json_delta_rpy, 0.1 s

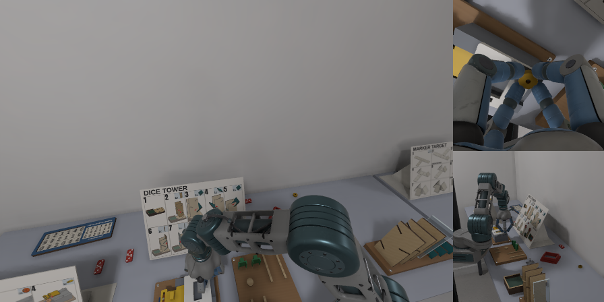R 227 326 84, 0 0 -100, 22 -97 0, 21, tips 0 -20 156, 20 0 156, 0 20 157, -20 0 157. Base. Camera 24 189 778, 78 23 -58, 29 -96 0

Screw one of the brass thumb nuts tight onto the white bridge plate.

{"arm": {"position": {"x": 0.1, "y": 0.0, "z": 0.4}, "rotation": {"roll": 0.0, "pitch": 0.0, "yaw": 0.5}, "grip": 0.16, "thumb": {"thumb_x": 0.0, "thumb_y": -1.8, "thumb_z": 0.2}, "index": {"index_x": 2.7, "index_y": 0.0, "index_z": 0.1}, "middle": {"middle_x": 0.0, "middle_y": 2.4, "middle_z": -0.3}, "ring": {"ring_x": -1.9, "ring_y": 0.0, "ring_z": 0.1}}}
